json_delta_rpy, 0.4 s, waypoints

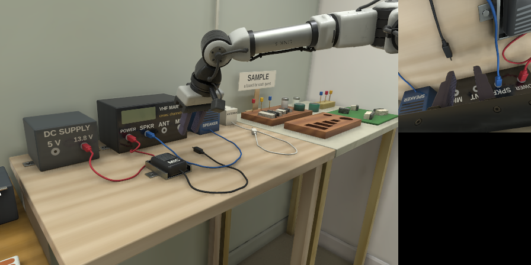R 767 -87 71, 42 -4 -91, 9 100 0, 31. Camera 237 387 277, 69 -66 -29, -69 -72 3

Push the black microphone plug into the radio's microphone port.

{"arm": {"position": {"x": -26.7, "y": -21.4, "z": -15.2}, "rotation": {"roll": -0.1, "pitch": 0.0, "yaw": -0.7}}}
